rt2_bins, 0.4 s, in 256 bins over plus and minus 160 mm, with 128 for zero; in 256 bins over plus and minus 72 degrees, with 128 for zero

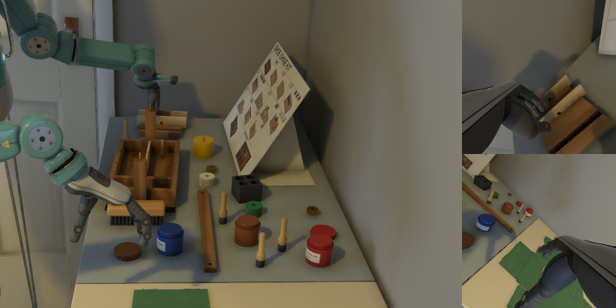R 386 -369 164, 0 0 -100, 100 0 0, 96, tips 15 -12 123, 24 105 124, 6 106 125. L 440 512 49, 0 0 -100, -8 -100 0, 21, tips 15 -29 125, 24 -65 125, 6 -65 126. Base. Camera 481 -1410 800, 9 91 -41, 100 -8 5

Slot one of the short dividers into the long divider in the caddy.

0 128 128 128 128 128 128 0 128 128 128 128 128 128 128 128 128 128 128 121 128 128 128 200 128 128 128 128 128 128 128 128 128 128 128 128
